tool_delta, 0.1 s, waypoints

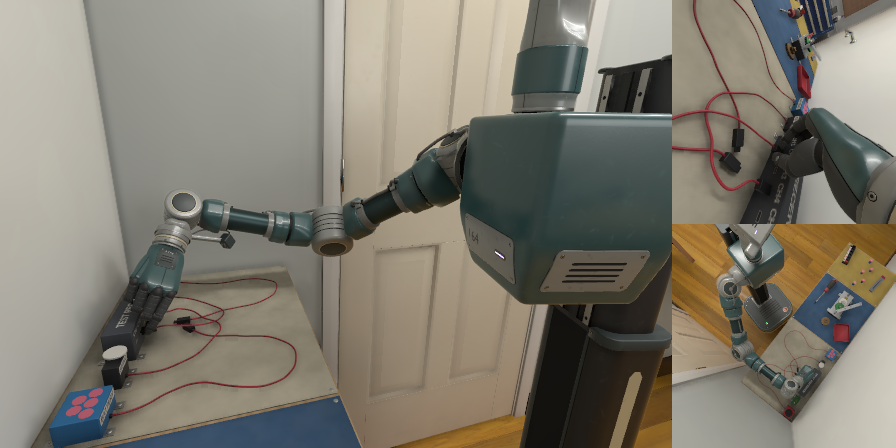R -328 346 540, -39 90 -21, 38 -4 -92, 0, tips 18 36 124, 18 56 125, 6 45 63, -10 43 56, -22 42 51. Base. Camera 383, 0 28 96, 100 -1 0

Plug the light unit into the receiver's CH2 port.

R495500504500499501500t500528488i503474486m500500500r500500499l501499501 B500500500
